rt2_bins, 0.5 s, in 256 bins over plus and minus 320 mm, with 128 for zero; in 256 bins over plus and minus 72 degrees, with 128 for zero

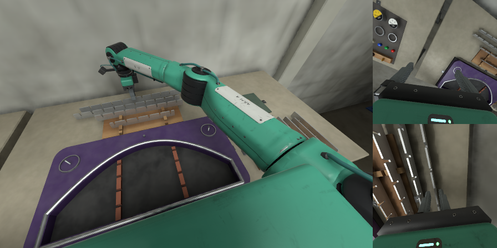R 746 77 894, -3 2 -100, 100 2 -3, 22. L 501 539 1194, 0 0 -100, 30 -95 0, 110. Base. Head -17 50. Camera 129 -19 1346, 61 -19 -77, -29 -96 0

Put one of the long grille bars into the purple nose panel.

0 128 128 122 128 128 128 205 128 128 128 128 128 128 0 128 128 128 128 128
